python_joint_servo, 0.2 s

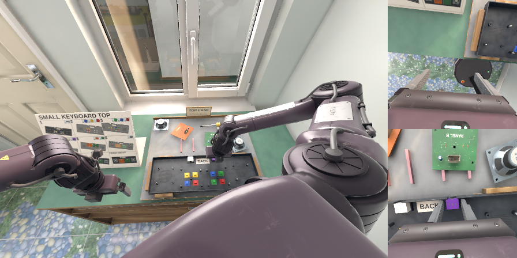R joints 65 75 -105 116 -50 -34 -27, 356 -331 53, 19 -11 -98, -50 -86 0, 42. L joints 104 32 -121 114 -64 2 139, 404 123 174, 0 0 -100, -50 -86 0, 110. Torso joints 767. Base. Head -33 51. Camera 119 -43 732, 52 -34 -78, -55 -84 0
right.servo_j([1.129, 1.300, -1.830, 2.033, -0.874, -0.592, -0.466])
right.gripper.move(0.042)
left.servo_j([1.822, 0.565, -2.112, 1.998, -1.117, 0.030, 2.427])
left.gripper.move(0.110)
torso.move(0.767)
base.move(0.000, 0.000, 0.000)
head.move(-0.580, 0.892)

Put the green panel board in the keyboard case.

right.servo_j([1.155, 1.330, -1.807, 2.070, -0.925, -0.576, -0.463])
